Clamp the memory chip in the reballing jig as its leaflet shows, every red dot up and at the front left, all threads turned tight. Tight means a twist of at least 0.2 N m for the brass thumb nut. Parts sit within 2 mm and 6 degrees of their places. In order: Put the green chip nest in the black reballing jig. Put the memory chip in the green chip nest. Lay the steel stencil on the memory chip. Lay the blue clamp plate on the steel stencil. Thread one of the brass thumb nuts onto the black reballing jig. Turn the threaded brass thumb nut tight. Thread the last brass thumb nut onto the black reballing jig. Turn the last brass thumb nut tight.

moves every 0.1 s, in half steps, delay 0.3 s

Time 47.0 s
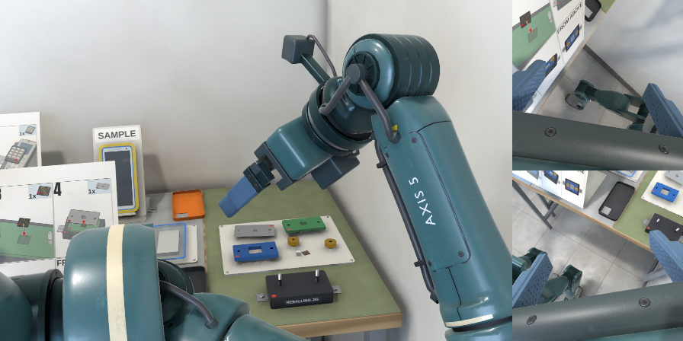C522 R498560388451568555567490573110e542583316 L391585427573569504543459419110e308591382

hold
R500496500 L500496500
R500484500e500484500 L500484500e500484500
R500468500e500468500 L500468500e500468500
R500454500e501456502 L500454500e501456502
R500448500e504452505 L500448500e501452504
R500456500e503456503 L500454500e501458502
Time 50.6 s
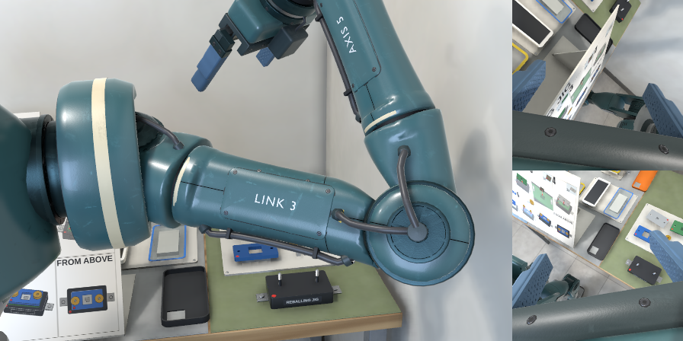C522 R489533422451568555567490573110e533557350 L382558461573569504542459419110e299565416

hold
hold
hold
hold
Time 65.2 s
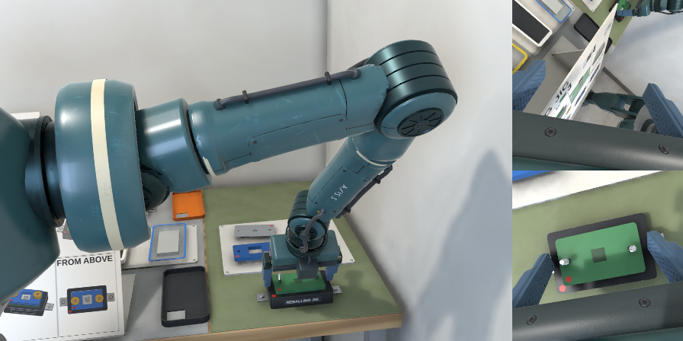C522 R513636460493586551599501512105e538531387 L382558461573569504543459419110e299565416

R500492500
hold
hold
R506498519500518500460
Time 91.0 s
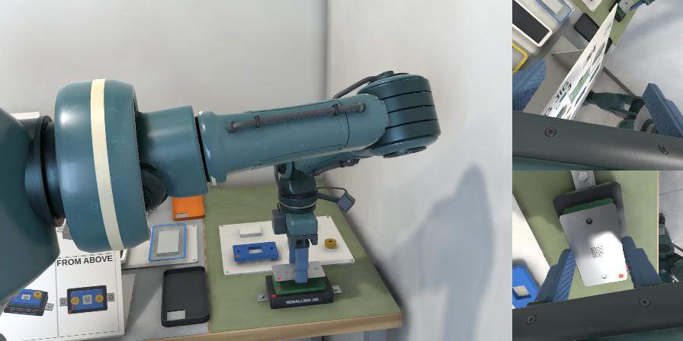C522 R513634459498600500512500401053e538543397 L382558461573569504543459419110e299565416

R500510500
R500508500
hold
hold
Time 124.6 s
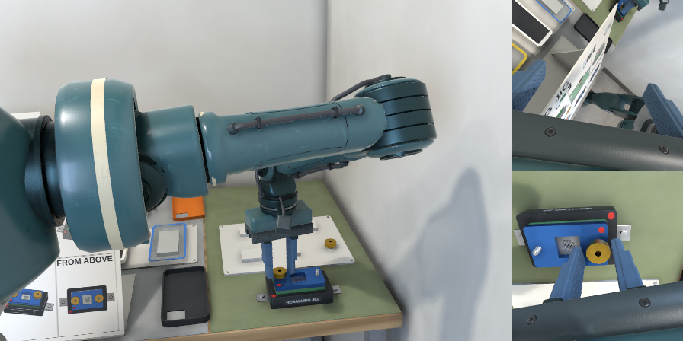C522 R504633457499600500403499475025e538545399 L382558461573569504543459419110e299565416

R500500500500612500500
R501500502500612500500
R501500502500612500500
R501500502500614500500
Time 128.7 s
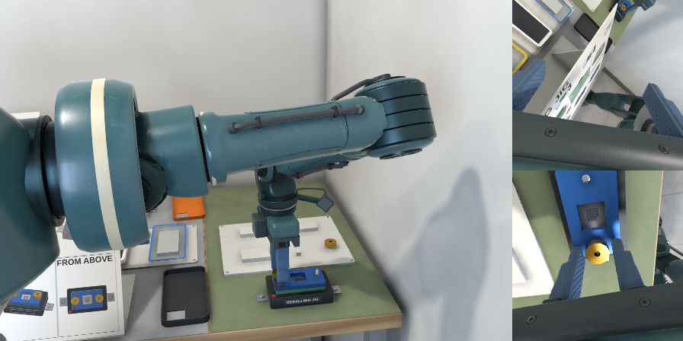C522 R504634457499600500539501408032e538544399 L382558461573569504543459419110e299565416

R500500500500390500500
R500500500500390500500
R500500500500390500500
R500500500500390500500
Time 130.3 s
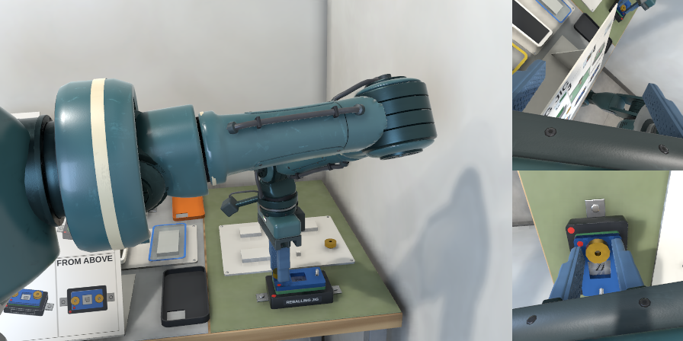C522 R504634457499600501454499589032e538545399 L382558461573569504543459419110e299565416

R500500500500390500500
R500500500500390500500
R500500500500396500500
R500500500500434500500
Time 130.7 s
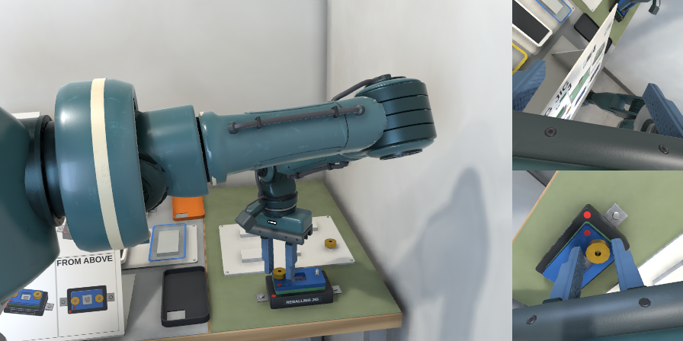C522 R504634457499600500404499529032e538545399 L382558461573569504543459419110e299565416

R500500500500474500500
hold
hold
R500500500500508500468
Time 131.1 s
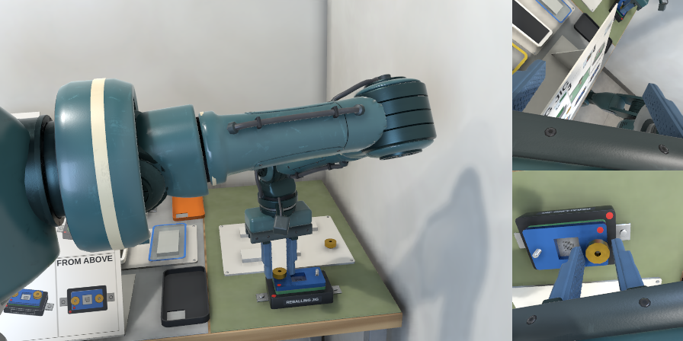C522 R504634457499600500405499470032e538545399 L382558461573569504543459419110e299565416

R500500500500520500500
R500500500500554500500
R500500500500590500500
R500500500500608500500
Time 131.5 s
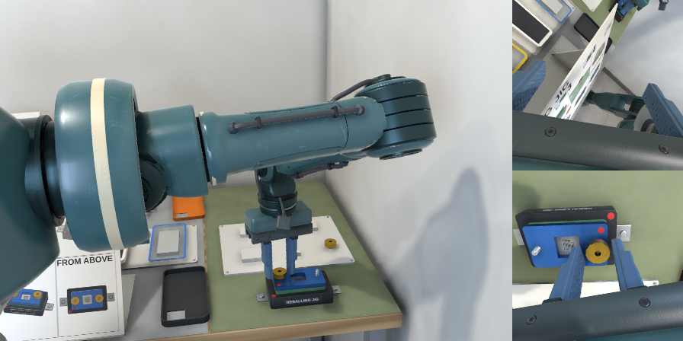C522 R504634457499600500404499473026e538545399 L382558461573569504543459419110e299565416

R500500500500612500500
R500500500500612500500
R500500500500612500500
R500500500500612500500
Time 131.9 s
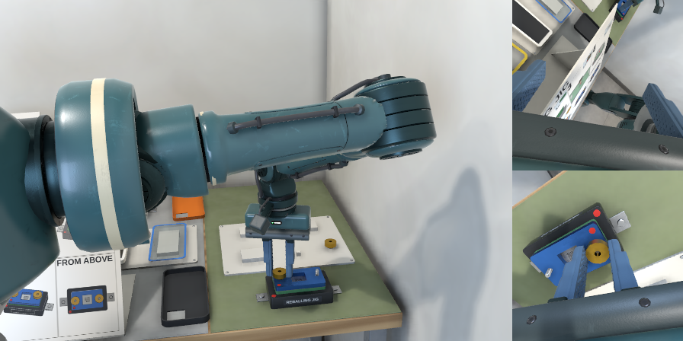C522 R504634457499600500407499536025e538544399 L382558461573569504543459419110e299565416

R500500500500612500500
R502500499500612500500
R502500499500612500500
R502500499500612500500
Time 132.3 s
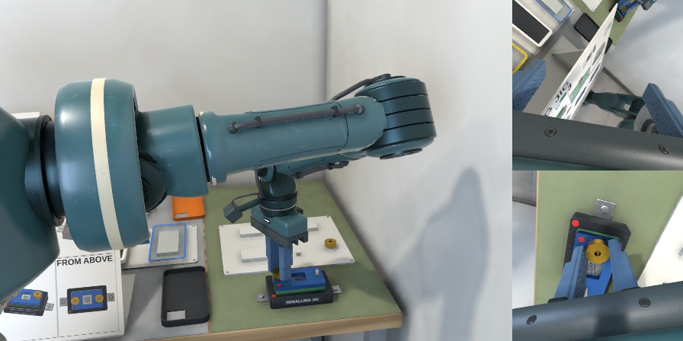C522 R504634457499600500462499592025e538544399 L382558461573569504543459419110e299565416

R502500499499614498500
R502500499499612498500
R502500499500612500500
R502500499500612500500
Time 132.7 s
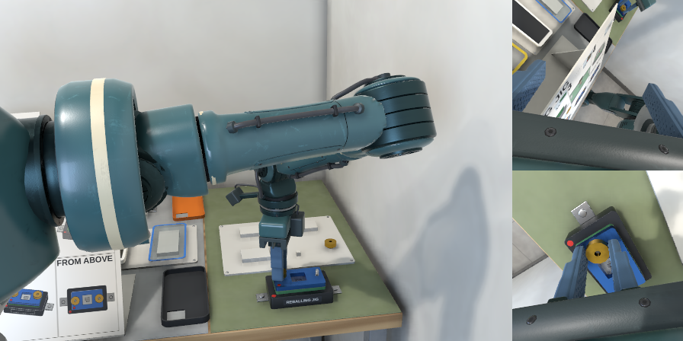C522 R504634458499600501541500591025e538544399 L381558461573569504543459419110e299565416

R502500499500614500500
R502500499500614500500
R502500499500612500500
R500500500498612501500
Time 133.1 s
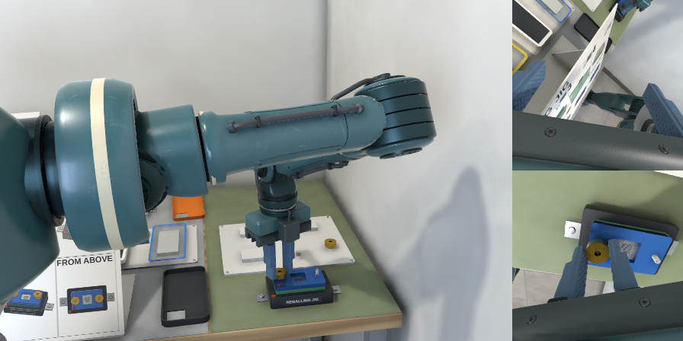C522 R504634458499600501597501522025e538544399 L382558461573569504543459419110e299565416

R500500500498612501500
R500500500500612500500
R500500500499612498500
R500500500500612500500
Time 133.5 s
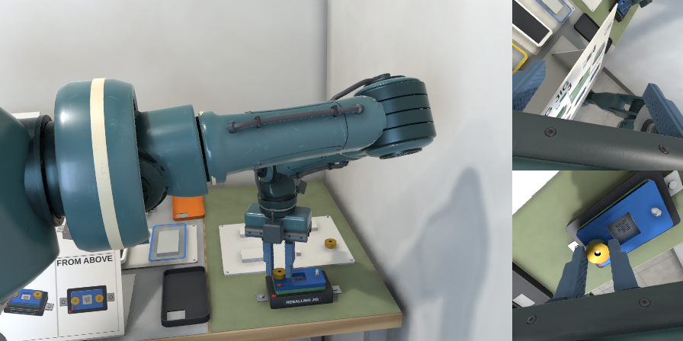C522 R504634458499600500588501453025e538545399 L382558461573569504543459419110e299565416

R500500500500612500500
R500500500500614500500
R500500500500612500500
R500500500500612500500
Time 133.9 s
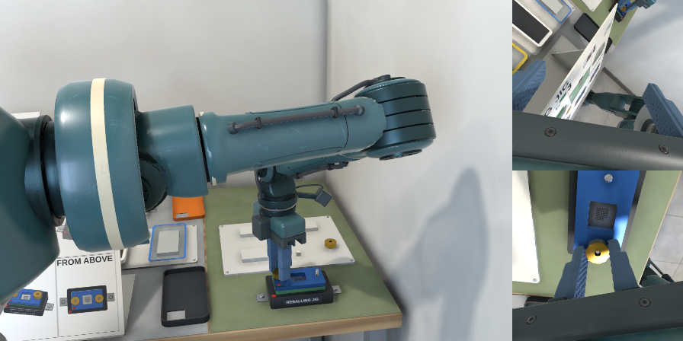C522 R504634458499600500527501404025e538545399 L382558461573569504543459419110e299565416

R500500500500606500500
R500500500500568500500
R500500500500526500500
hold
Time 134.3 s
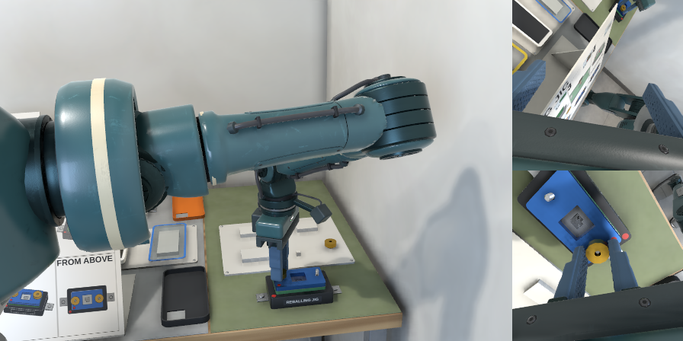C522 R504634457499600500449500414025e538544399 L382558461573569504543459419110e299565416

hold
R500500500500484500510
R500500500500464500507
R500500500500434500500
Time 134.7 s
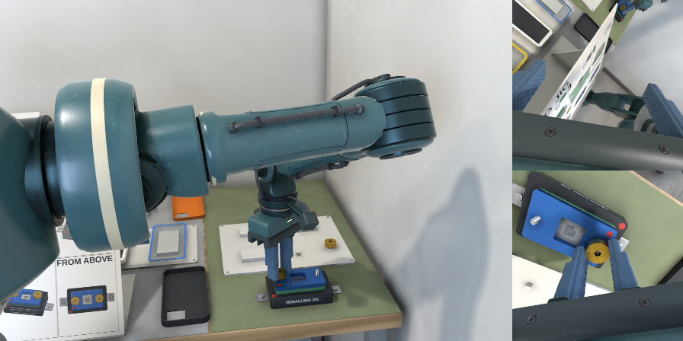C522 R504634457499600500432499426025e538544399 L382558461573569504543459419110e299565416

R500500500500406500500
R500500500500392500500
R500500500500390500500
R500500500500390500500
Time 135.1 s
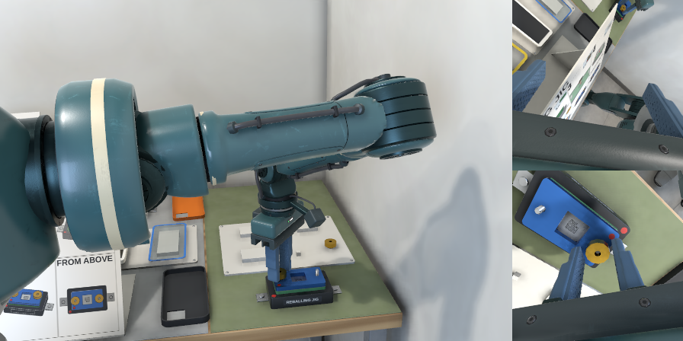C522 R504634458499600500471500404032e538544399 L382558461573569504543459419110e299565416

R500500500500390500500
R500500500500390500500
R500500500500388500500
R500500500500388500500
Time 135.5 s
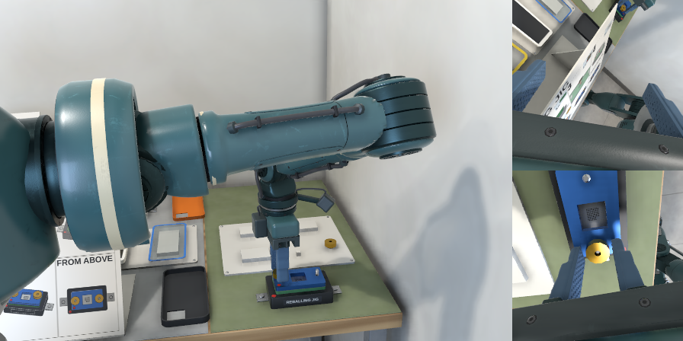C522 R504634458499600500539501408032e538544399 L382558461573569504543459419110e299565416

R500500500500390500500e503504495
R500500500500390500500
R500500500500388500500
R500502500500390500500
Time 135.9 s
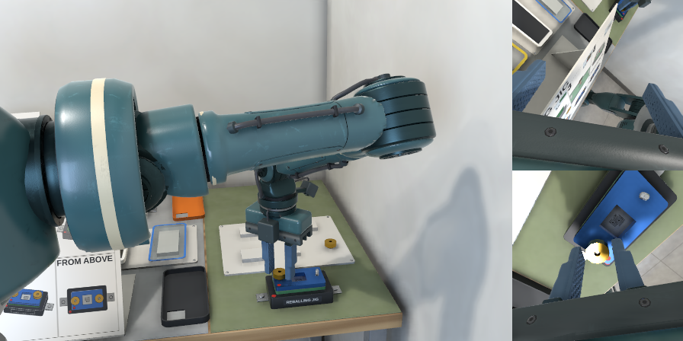C522 R504634457499600500593501464032e538545399 L382558461573569504543459419110e299565416

R500500500500390500500
R500500500500390500500
R500500500501388502500
R500500500501390502500
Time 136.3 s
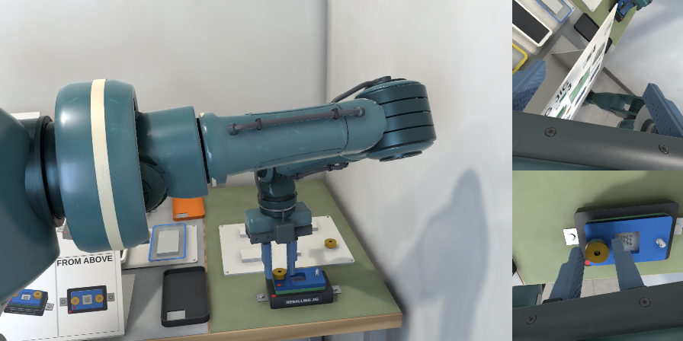C522 R504634458499600500591500542032e538545399 L382558461573569504543459419110e299565416

R500500500500390500500
R500500500500388500500
R500500500500390500500
R500500500500390500500
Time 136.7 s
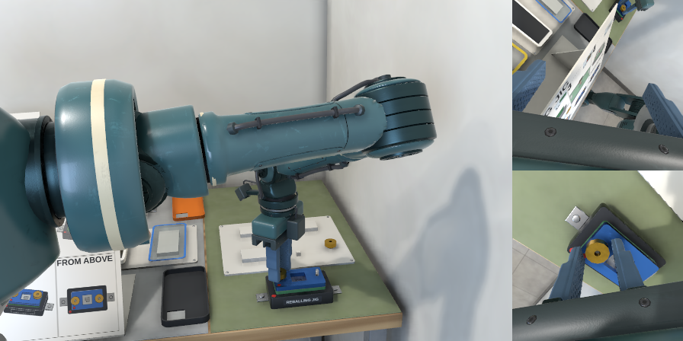C522 R504634457499600501533500595032e538545399 L382558461573569504543459419110e299565416

R500500500500390500500
R500500500500390500500
R500500500500388500500
R500500500500388500500
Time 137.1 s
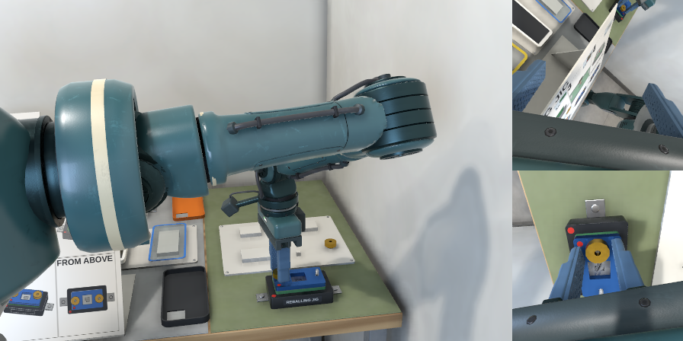C522 R504634458499600501454499589032e538545399 L382558461573569504543459419110e299565416

R500500500500390500500
R500500500500390500500
R500500500500398500500
R500500500500434500500
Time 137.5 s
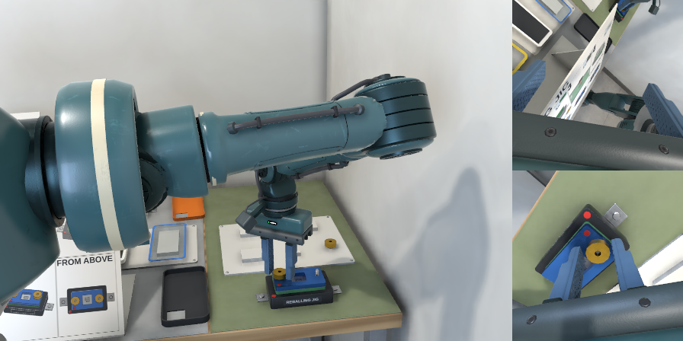C522 R504634458499600500404498528032e538544399 L382558461573569504543459419110e299565416

R500500500500474500500
hold
hold
R500500500500508500468
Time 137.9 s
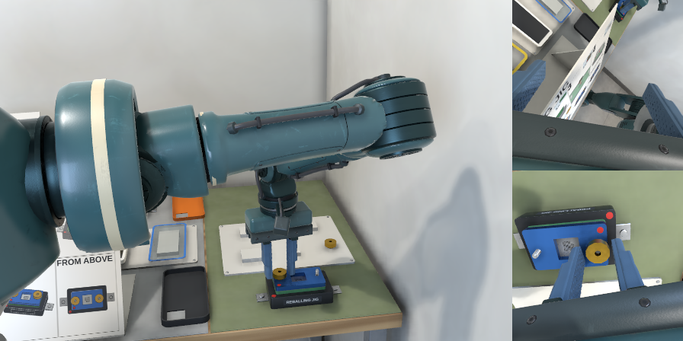C522 R504634458499600500404499470032e538544399 L382558461573569504543459419110e299565416

R500500500500520500500
R500500500500554500500
R500500500500590500500
R500500500500608500500
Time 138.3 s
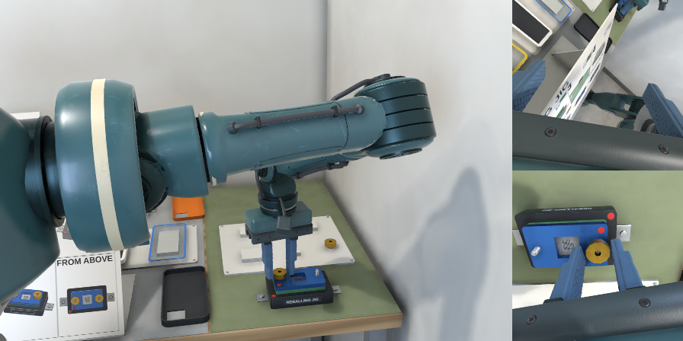C522 R504634457499600500404499473026e538544399 L382558461573569504543459419110e299565416

R500500500500612500500
R500500500500612500500
R500500500500612500500
R500500500500612500500
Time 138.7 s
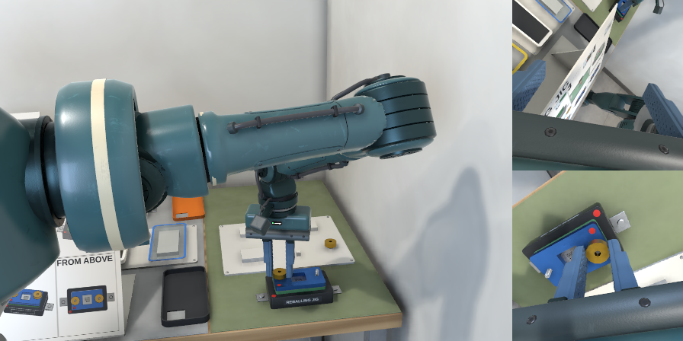C522 R504634458498600501407498536025e538544399 L382558461573569504543459419110e299565416

R500500500498612501500
R500500500498612501500
R500500500500612500500
R500500500499612498500
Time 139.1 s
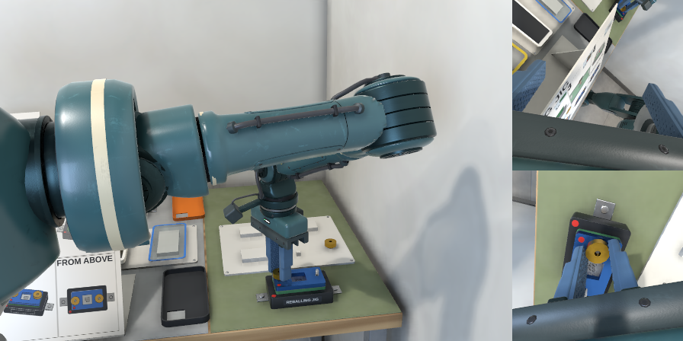C522 R504634458499600501462499593025e538544399 L382558461573569504543459419110e299565416

R500500500499614498500
R500500500500614500500
R500500500500612500500
R500500500500612500500
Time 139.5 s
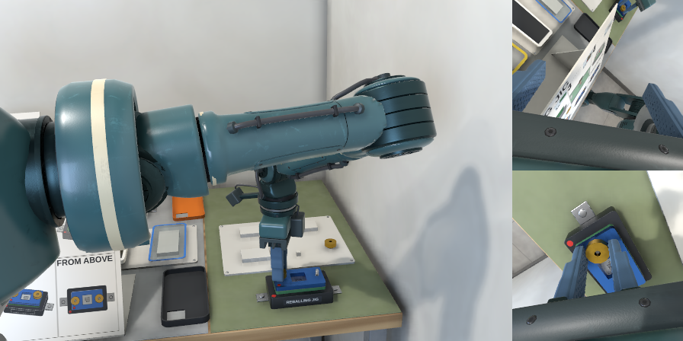C522 R504634458499600500541500591025e538545399 L382558461573569504543459419110e299565416

R500500500500614500500
R500500500500614500500
R500500500500612500500
R500500500500612500500
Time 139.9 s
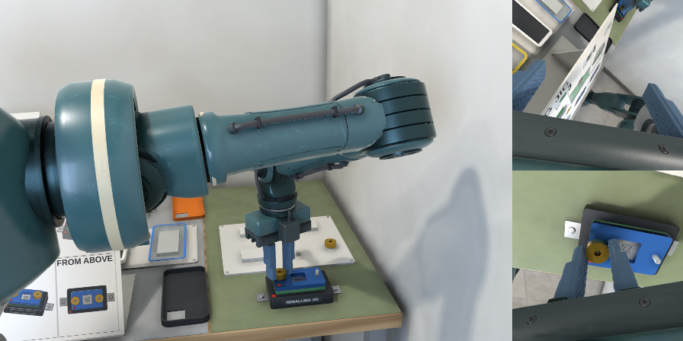C522 R504634458499600500595501532025e538545399 L382558461573569504543459419110e299565416

R500500500500612500500
R500500500500612500500
R500500500500614500500
R500500500500612500500
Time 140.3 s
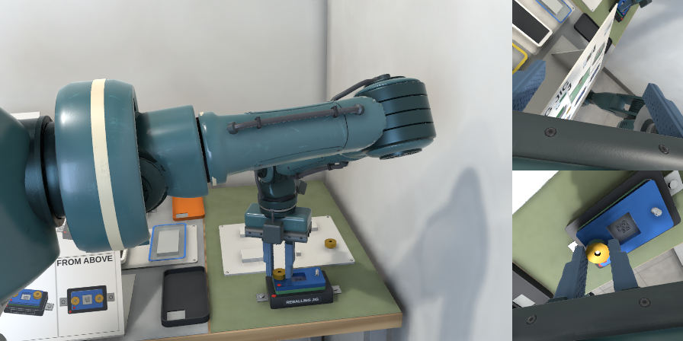C522 R504634458499600500588501453025e538545399 L382558461573569504543459419110e299565416

R500500500500612500500
R500500500500612500500
R500500500500614500500
R500500500500614500500
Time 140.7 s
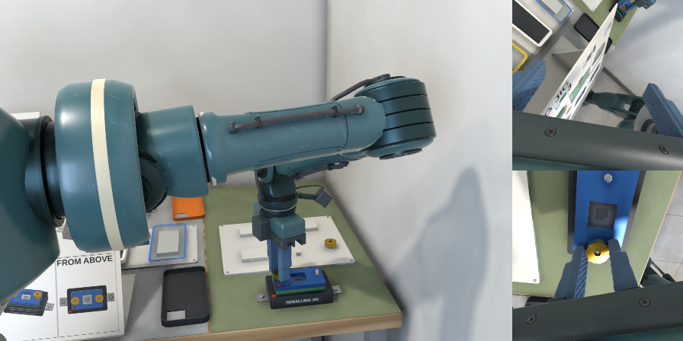C522 R504634458499600500527501404025e538545399 L382558461573569504543459419110e299565416

R500500500500604500500
R500500500500566500500
R500500500500526500500
hold
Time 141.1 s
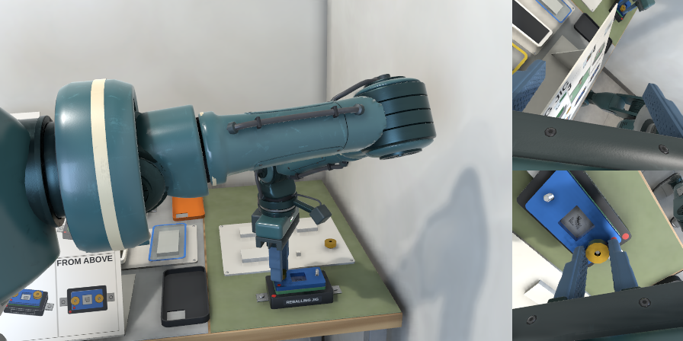C522 R504634458499600500448500415025e538545399 L382558461573569504543459419110e299565416

hold
R500500500500484500510
R500500500500464500507
R500500500500434500500
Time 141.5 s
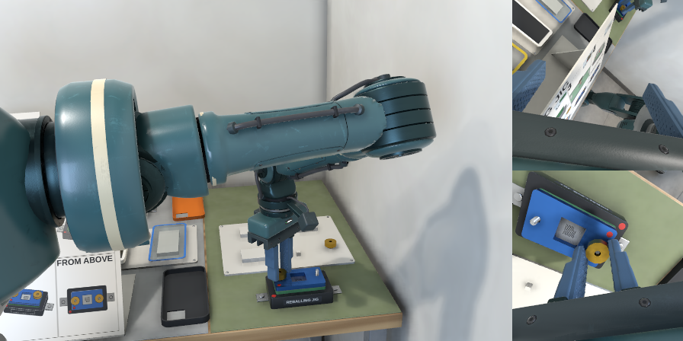C522 R504634458499600500432500427025e538545399 L382558461573569504543459419110e299565416

R500500500500406500500
R500500500500392500500
R500500500500390500500
R502500499500390500500
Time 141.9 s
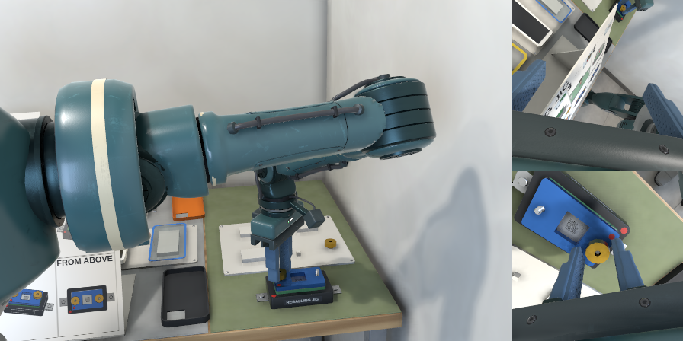C522 R504634457499600500461500408032e538545399 L382558461573569504543459419110e299565416

R502500499500390500500
R500500500500390500500
R500500500500390500500
R500500500500390500500
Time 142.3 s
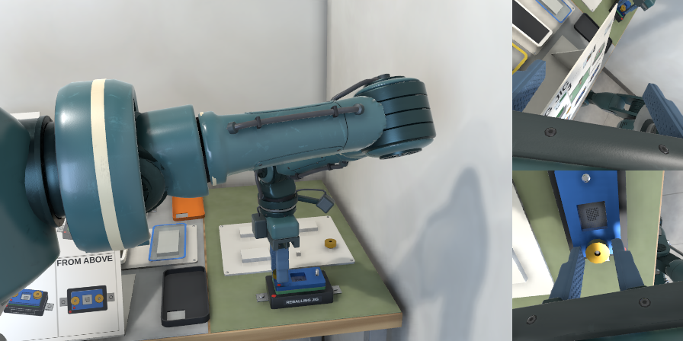C522 R504634457499600500539501408032e538544399 L382558461573569504543459419110e299565416

R500500500500388500500
R500500500500388500500
R500500500500390500500
R500500500500390500500
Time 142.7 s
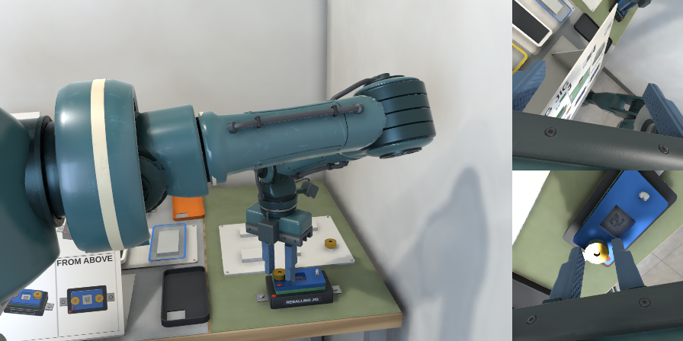C522 R504634457499600500593501464032e538544399 L382558461573569504543459419110e299565416

R500500500500390500500
R500500500500390500500
R500500500500390500500
R500500500500390500500
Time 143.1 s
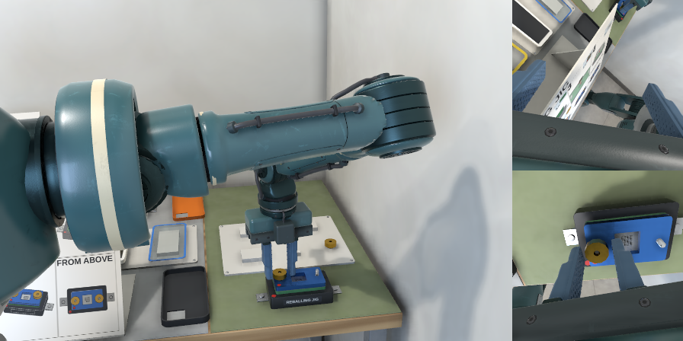C522 R504634457499600500586500551032e538544399 L382558461573569504543459419110e299565416

R498500501501388502500
R498500501501388502500
R500500500500390500500
R502500499500390500500
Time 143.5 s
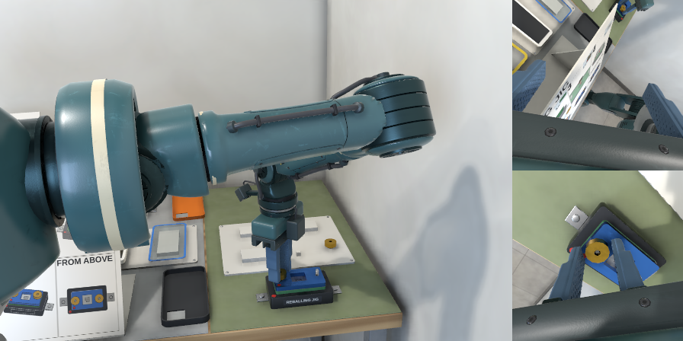C522 R504634457499600501533500595032e538544399 L382558461573569504543459419110e299565416

R500500500500390500500
R500500500500390500500
R500500500500390500500
R500500500500388500500
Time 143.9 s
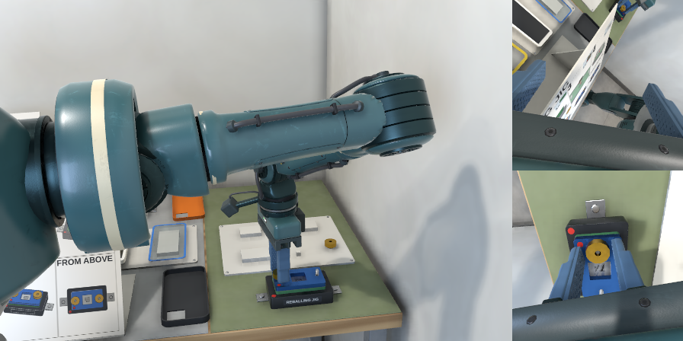C522 R504634457498600501455499589032e538543399 L382558461573569504543459419110e299565416

R500500500500390500500
R500500500500388500500
R500500500500396500500
R500500500500434500500
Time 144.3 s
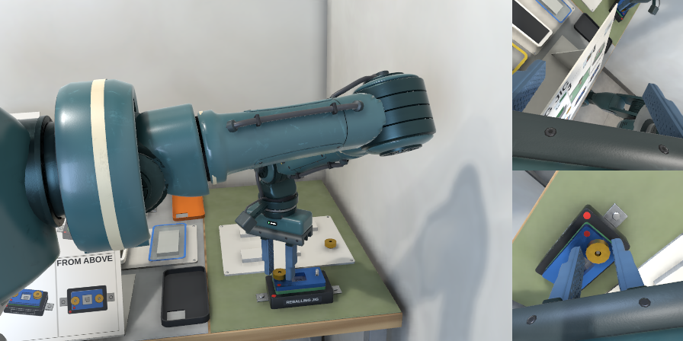C522 R504634457499600500404498529032e538544400 L382558461573569504543459419110e299565416

hold
R500500500500496500500
hold
hold
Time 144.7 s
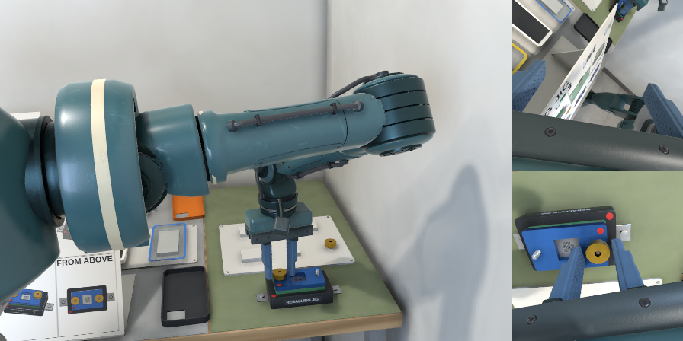C522 R504634457499600500404499471032e538544400 L382558461573569504543459419110e299565416

R500500500500506500468
R500500500500518500500
R500500500500554500500
R500500500500588500500
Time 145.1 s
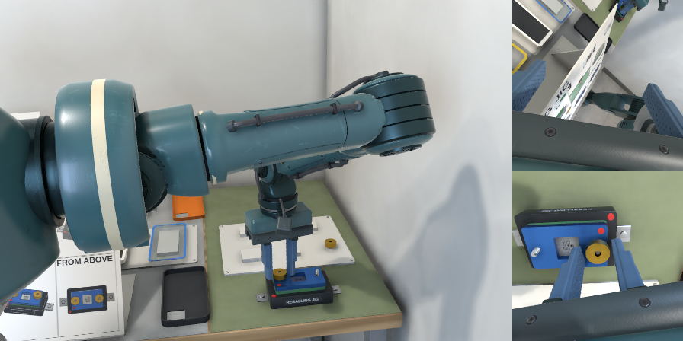C522 R504634457499600500404499472031e538544400 L382558461573569504543459419110e299565416

R500500500500606500500
R500500500499608498500
R500500500499610498500
R501500502500610500500
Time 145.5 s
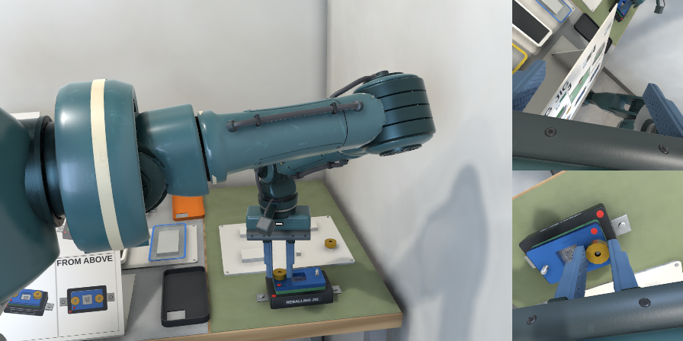C522 R504634457498600500403498525025e538543400 L382558461573569504543459419110e299565416

R502500499500610500500
R502500499500608500500
R502500499500608500500
R502500499500610500500
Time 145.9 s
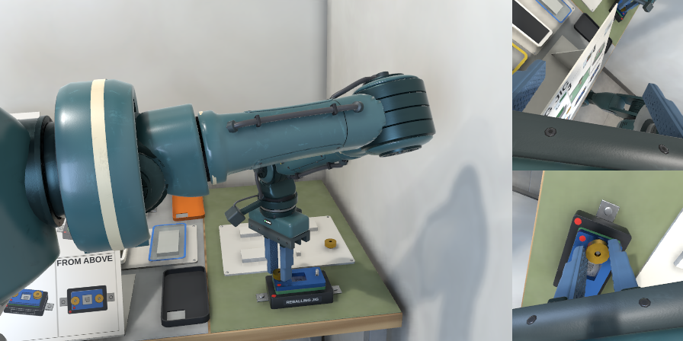C522 R504634457499600500451499587025e538544400 L382558461573569504543459419110e299565416

R502500499499610498500
R502500499499610498500
R502500499500610500500
R502500499500610500500
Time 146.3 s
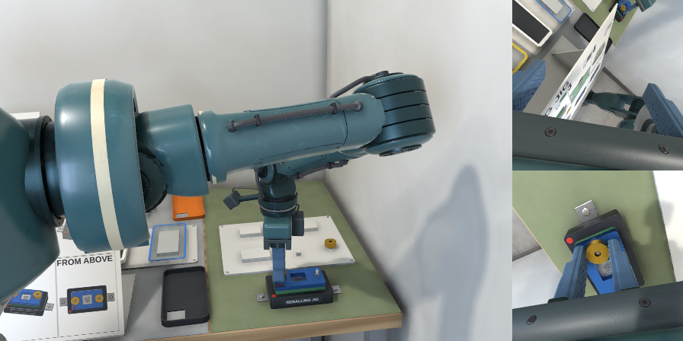C522 R504634458499600500527500596025e538544400 L382558461573569504543459419110e299565416

R502500499500610500500
R502500499498610499500
R502500499498610499500
R502500499500610500500
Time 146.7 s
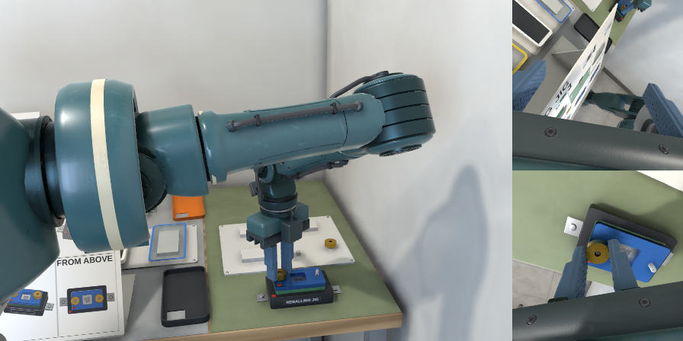C522 R504634458498600501588501548025e538544400 L382558461573569504543459419110e299565416

R502500499500608500500
R500500500500610500500
R500500500500610500500
R500500500499608498500
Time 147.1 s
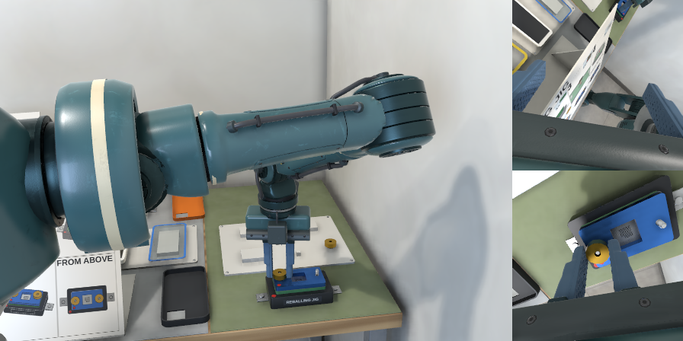C522 R504634458499600500596502471025e538544400 L381558461573569504543459419110e299565416

R500500500500610500500
R500500500500606500500
R499500498500580500500
R499500498500550500500
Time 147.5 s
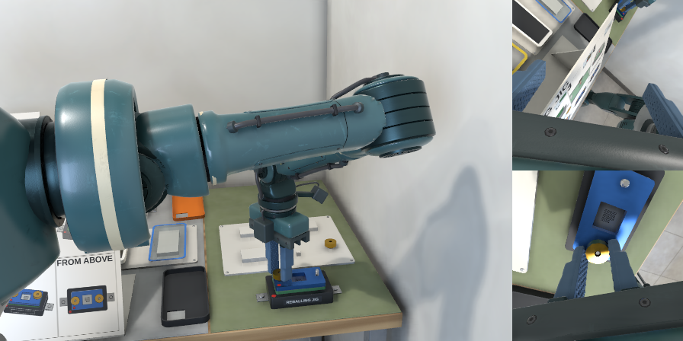C522 R504634458499600500547501411025e538544400 L382558461573569504543459419110e299565416

R500500500500524500500
hold
hold
R500500500500522500500
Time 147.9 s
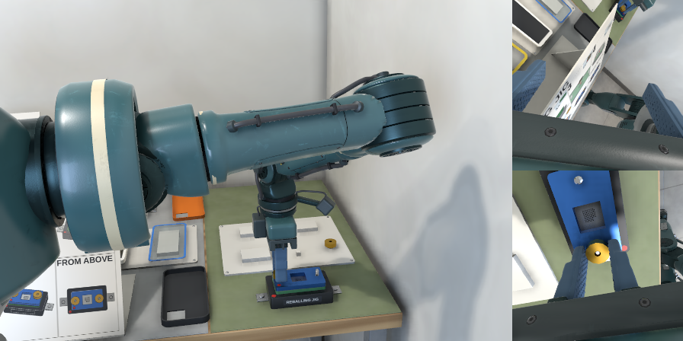C522 R504634458499600501508501400025e538544400 L382558461573569504543459419110e299565416

R500500500500538500500
R500500500500534500500
R500500500498524501500
R500500500498524501500
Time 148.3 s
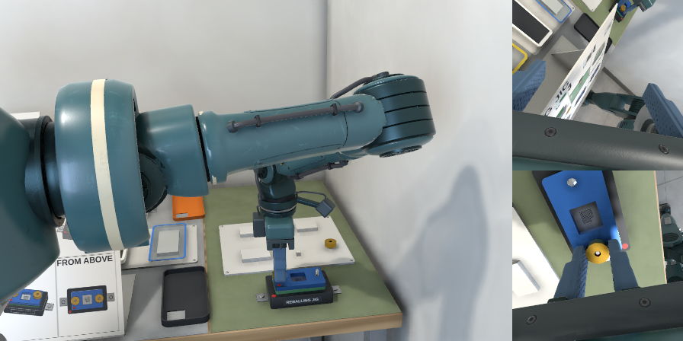C522 R504634458499600501494501400025e538544400 L382558461573569504543459419110e299565416

R500500500500526500500
R500500500500518500500
R500500500500508500500
hold
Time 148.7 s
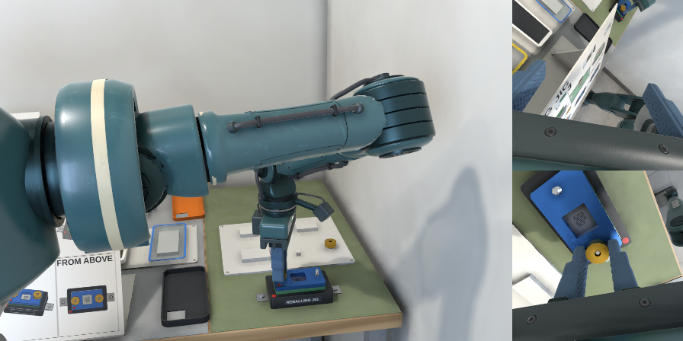C522 R504634457499600500476500403025e538544400 L382558461573569504543459419110e299565416

hold
R500500500500514500500
R500500500500526500500
R500500500500522500500
